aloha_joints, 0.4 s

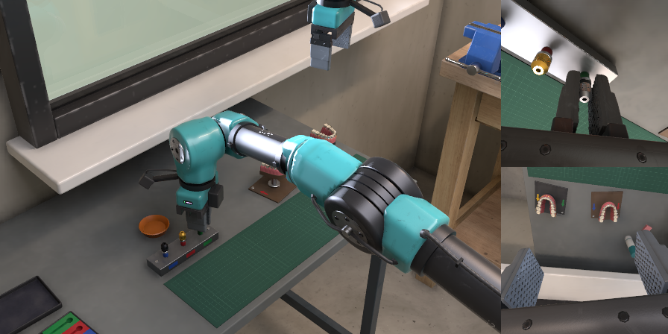R joints -7 32 75 -20 76 13, 677 -306 334, 0 0 -100, 0 100 0, 94. L joints -21 80 34 -20 73 -143, 826 -22 53, 2 1 -100, 17 -99 0, 13. Camera 281 785 905, 38 -71 -60, -89 -46 -1
[-0.358, 1.392, 0.598, -0.355, 1.282, -2.493, 0.14, -0.127, 0.554, 1.317, -0.358, 1.332, 0.224, 1.00]

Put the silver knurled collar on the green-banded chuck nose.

[-0.358, 1.400, 0.581, -0.359, 1.288, -2.939, 0.30, -0.127, 0.554, 1.317, -0.358, 1.332, 0.224, 1.00]
